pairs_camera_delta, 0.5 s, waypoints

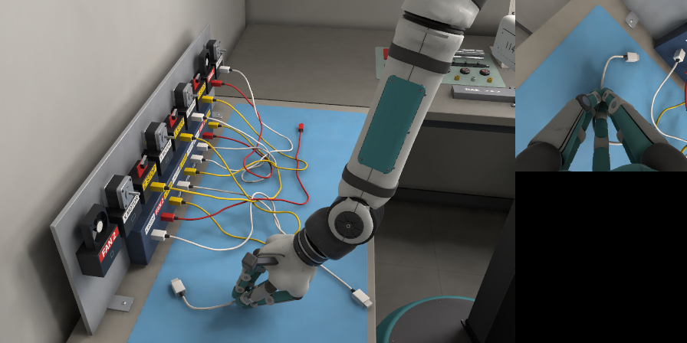R -19 208 818, -63 58 51, 34 -38 86, 6, tips 0 -10 150, 10 -3 152, 7 9 152, -6 10 152, -10 -4 152. Camera 688, -1 -81 -59

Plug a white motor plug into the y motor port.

position x=+17 y=+2 z=+1 rotation rx=+0.2 ry=-2.0 rz=+1.2 grip=+41 thumb thumb_x=+0 thumb_y=+33 thumb_z=-23 index index_x=-44 index_y=+13 index_z=-32 middle middle_x=-27 middle_y=-37 middle_z=-33 ring ring_x=+27 ring_y=-38 ring_z=-33 little little_x=+44 little_y=+15 little_z=-33
